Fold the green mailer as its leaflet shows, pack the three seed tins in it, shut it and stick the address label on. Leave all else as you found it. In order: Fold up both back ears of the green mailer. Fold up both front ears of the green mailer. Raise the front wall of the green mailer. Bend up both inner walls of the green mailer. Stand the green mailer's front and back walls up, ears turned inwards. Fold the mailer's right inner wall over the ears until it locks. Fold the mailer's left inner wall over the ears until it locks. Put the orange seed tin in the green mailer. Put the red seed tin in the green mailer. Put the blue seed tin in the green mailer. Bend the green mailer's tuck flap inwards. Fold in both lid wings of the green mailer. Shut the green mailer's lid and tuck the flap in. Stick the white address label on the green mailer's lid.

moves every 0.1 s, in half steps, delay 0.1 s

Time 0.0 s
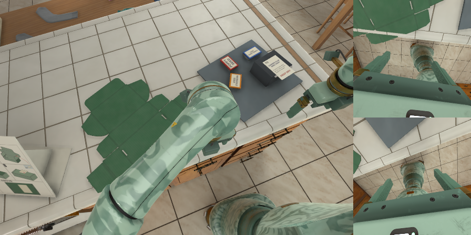C565 R594627315500600500597500524110e667573312 L511620286500600499597500524110e467581232

hold
B501501503
B504505512
R498500499 L498500499 B509511523
B513516533
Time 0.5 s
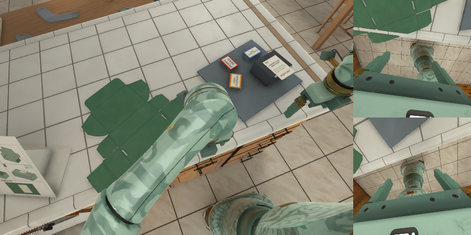C565 R588627316500600500596500528110e660573316 L507620284500600499596500528110e464581228

B516521543
B519525552
B521527558
R498498499 B523529562
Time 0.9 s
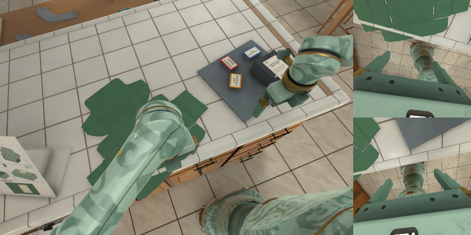C565 R564627318500600500592500540110e640573325 L487620276500600499592500540110e454581217

B524531565
B523532565
B523531564
B522528559
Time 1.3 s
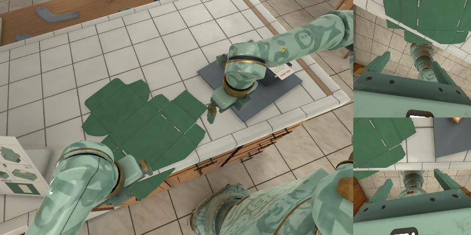C565 R528627315501600500582500557110e602573337 L461620259501600499582500557110e441581195

B519525553
B516521545
B513517535
B510512525
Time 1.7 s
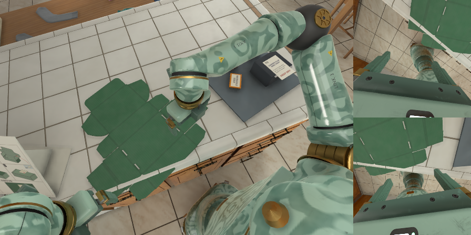C565 R501627308501600500572499569110e569573340 L444620242501600500573500569110e433581174

B506506514
hold
hold
hold
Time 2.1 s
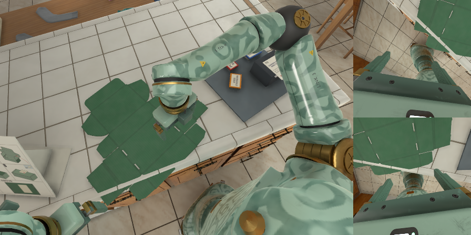C565 R495627306501600500570499572110e559573341 L440620238501600500570500571110e431581168

hold
hold
hold
hold
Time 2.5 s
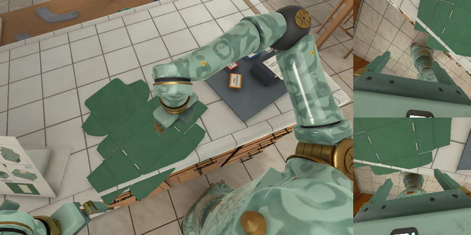C565 R495627305501600500570500572110e559573341 L440620238501600500570500571110e431581168

hold
hold
E498500
E482496
E457491
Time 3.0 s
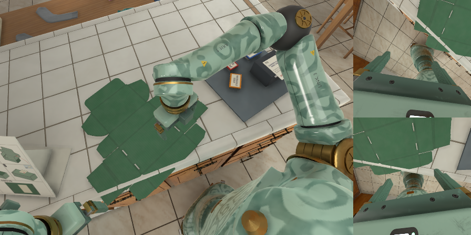C565 R495627306500600500570500572110e559573341 L440620238501600500570500571110e431581168

E437487
E435487
E454491
hold
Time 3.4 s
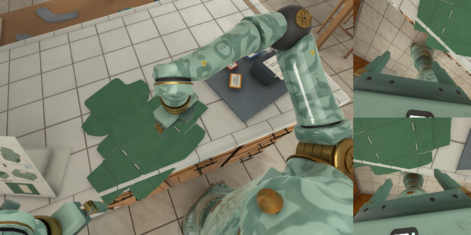C565 R495627306500600500570500572110e559573341 L440620238501600500570500571110e431581168

hold
hold
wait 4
R500500497
R499502490494500500500
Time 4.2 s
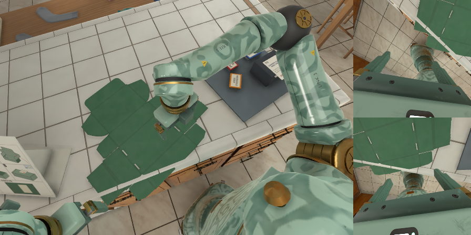C565 R495627305500600500570500572110e559573341 L440620238501600500570500571110e431581168

R496504482487500501500
R493506473483502503500e497512506
R490506465477502503500e493514504
R487506453470502501500e490522507
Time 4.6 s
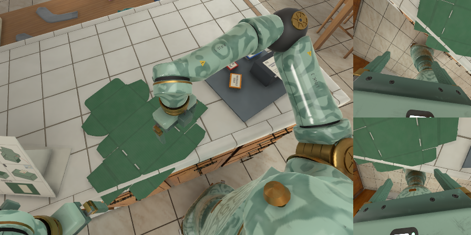C565 R494628301499600490570507571110e558576342 L440620238501600500570500571110e431581168

R486504443465504501500e490528510
R482498436458508503500e491532511
R479490431452510503500e490540513
R476482428445514501500e491544514
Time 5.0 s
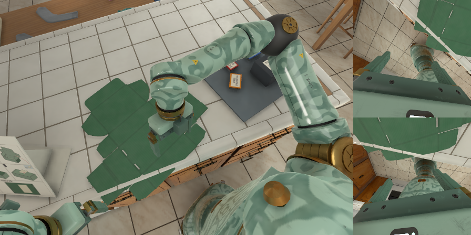C565 R491629290498594467573524564110e556581343 L440620238501600500570500571110e431581168

R471470425438518500500e490552516
R465456428434522498500e490554513
R459444436428526496500e494562514
R451430450422532490500e496566513
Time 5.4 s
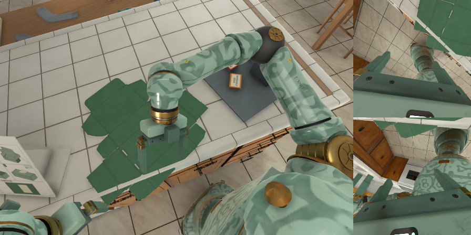C565 R485623274492571430580547538110e554591346 L440620238501600500570500571110e431581168

R442422470417538484500e497572511
R434416493414542478500e500576508
R424418522411544473500e503580506
R415426556407548466500e506582503
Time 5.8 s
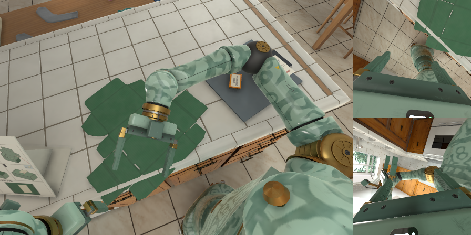C565 R470604267471516406589540479110e552609348 L440620238501600500570500571110e431581168

R409446587405550459500e508586500
R406476616404550452500e513586496
R408510637400548445500e513588490
R415552652400546439500e517590486
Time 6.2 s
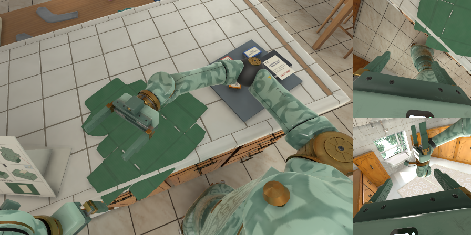C565 R452595284440475424580489441110e554622348 L440620238501600500570500571110e431581168

R426598658398544432500e523588483
R442636654397540425500
R457664636396536418500
R469670613393532415500
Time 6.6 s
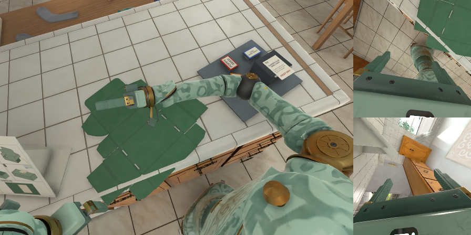C565 R436614317408475471536415460110e558638345 L440620238501600500570500571110e431581168

R481654592396532418500
R496624575404536426500e484484501
R508600562414540433500e482470504
R521580555422544439500e480462506
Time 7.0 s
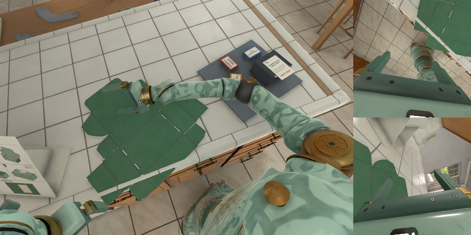C565 R431649339404529497473413542110e556638344 L440620238501600500570500571110e431581168

R535568550428548442500e482458507
R544558544434552445500e483458506
R551546537439554450500e483458506
R555532533448556453500e484458504
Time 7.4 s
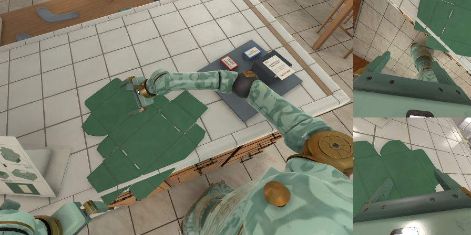C565 R438663349422563503468457584110e554632345 L440620238501600500570500571110e431581168

R559522528452556455500e486460503
R559512523458554457500e484462501
R558504521465552462500e487462501
R557496517470550465500e489464500
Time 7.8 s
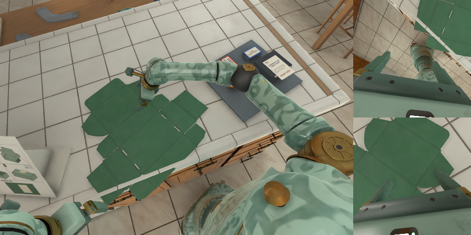C565 R450669355449586502500498600110e551624346 L440620238501600500570500571110e431581168

R554490514475548466500
R549484513479544470500
R545482511483540474500
R541482510486536477500
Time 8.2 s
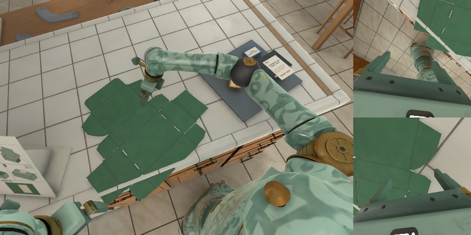C565 R463666359474596497541514590110e549615346 L440620238501600500570500571110e431581168

R535482507490530479500
R531482506492526480500
R527482504493522484500
R521486504494518489500
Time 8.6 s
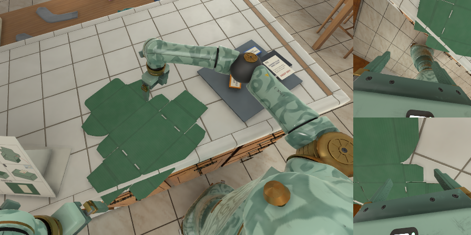C565 R470663360486599494561513578110e548612346 L440620238501600500570500571110e431581168

R516488504497514492500
R511492503497510494500
hold
R503498500
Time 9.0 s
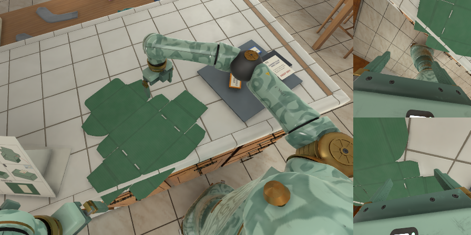C565 R473661361492599492570511570110e548609346 L440620238501600500570500571110e431581168

R501498499501500499500
hold
R500498500500500500500
hold
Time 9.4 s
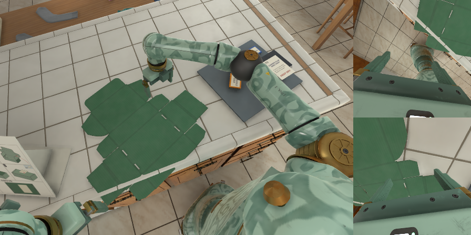C565 R473661361493599493570510570110e548609346 L440620238501600500570500571110e431581168

L496498507
R501500499 L487498521
L474498542503500500500
L463500565506500500500
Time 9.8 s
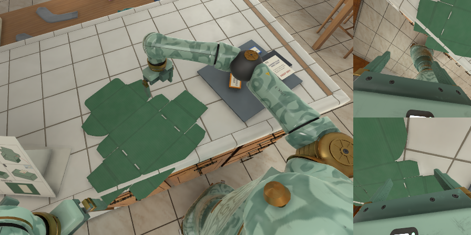C565 R473661361493599493570510570110e548609346 L439620240501600500570500571110e430581170

L454506585507500501500
L447516600507500501500
L443528613508502500500e483526596
L444542620510502499500e486540602
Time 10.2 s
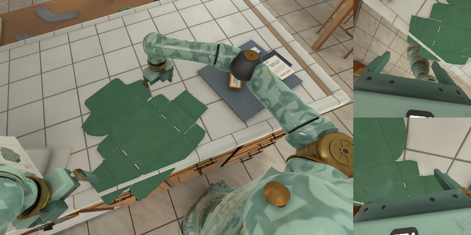C565 R474661361493599493570510570110e548609346 L427623261501600503570497571110e427583191

L450558620e493550609
Re500502500 L459574614507500499500e500560605
L467586603506500497500e507566592
L476592589506500497500e511570585
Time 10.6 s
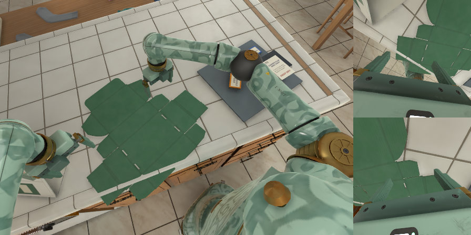C565 R473661362493599493570510570110e548609346 L418634283503600507571493570110e426591209

L486590571503500497500e517564571
L493582552503500497500e517556554
L498568538501500499500e517546540
L501550524e511534525
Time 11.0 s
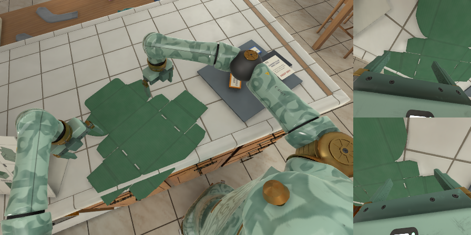C565 R473661362493599493570510570110e548609346 L414654299507599507571490570110e430604225

L500524511500500500500
L500506503
hold
hold
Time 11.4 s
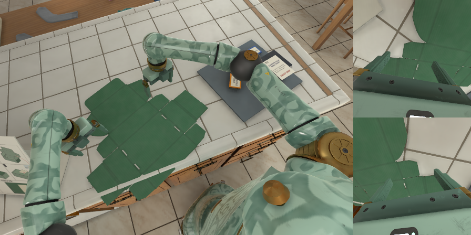C565 R473661362493599493570510570110e548609346 L414661302508599507571490570110e432609229

L501500499
R500514500500500500460 L501514499500498500460
R501548499500500500460 L500548500500498500460
R501564499500500500467 L500564500500500500460
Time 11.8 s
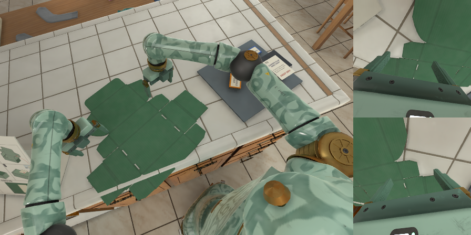C565 R473663362493599493570510570078e548612346 L414663302507599507570490571096e432612229

R500540500 L500540500500500500479
R501510499 L501510499
hold
hold
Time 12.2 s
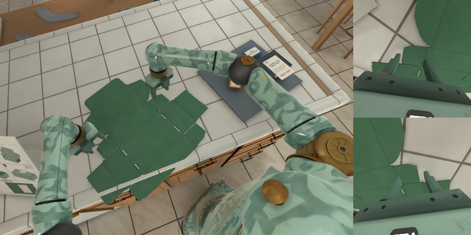C565 R473671361493599493570510570060e548615346 L414671302507599507570490571060e432614229

hold
hold
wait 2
R500498500
hold
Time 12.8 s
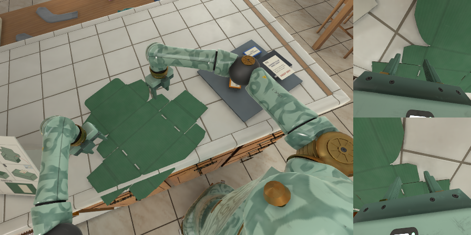C565 R474671361493599493570510570060e548615346 L414671302507599507570490571060e432614229

L501498499
hold
hold
R496518496 L497518497
R493536493 L496538496
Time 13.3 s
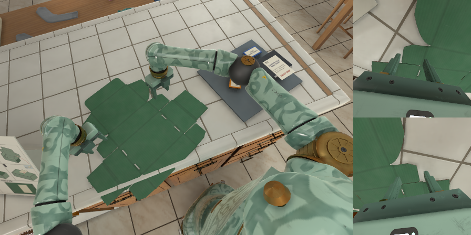C565 R473671361493599493570511570060e547615345 L414671302507599507570490571060e432615229

R493536493 L499544496
R496526496 L500534497
R499520499 L501524499
R499516499 L504516501
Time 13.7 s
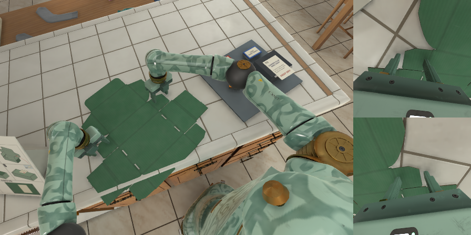C565 R472678360493599492570510570060e546619344 L413679301508599507570490571060e432619229

R496510493 L506510506
R490506487 L511508511
R485506482 L517508514
R482506482 L520508517
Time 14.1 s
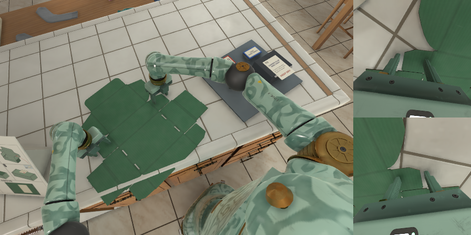C565 R471679359493600494570509570062e544619343 L414680302506600506570492571062e433620231

R487506487
L511506511
hold
L510506510
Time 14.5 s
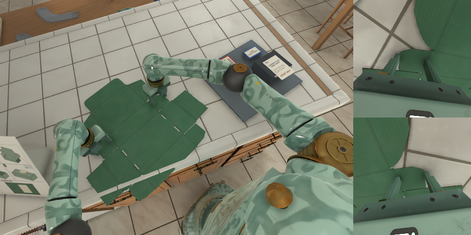C565 R470679358494600494571508570062e543619342 L415681303505600505570493571063e434620232

R492504491 L510504510506502494500
R492494491494500506500 L510494510507502493500
R492480491490500510500 L511482511510502490500
R489466489487500513500 L514466511514500489500
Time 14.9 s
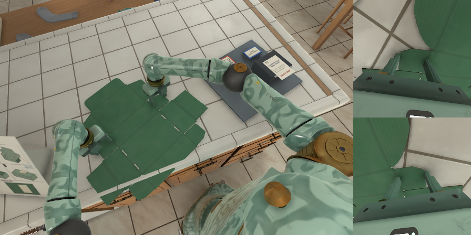C565 R470679359493600493571510570063e543619343 L415680303507600506570490571063e433620231

R489458483487500516500 L517458511517500486500
R485460479486498517500 L521458516518502485500
R480464477486498520500 L524462518520502486500
R477468474493498527507 L527466521525502492507
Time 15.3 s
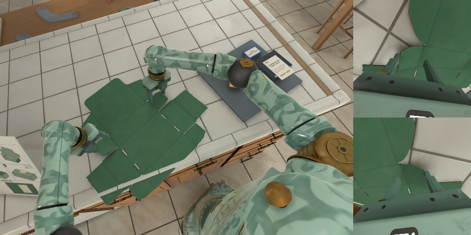C565 R469670357484598486569521569063e547617345 L417672304514598516569478569063e431618227

R476470470500498534500 L530470524533502499500
R472476466501498538500 L534476526538504502500
R476480467500496537500 L532478524537504500500
R490472482497496528500 L517472509527504499500e485504456
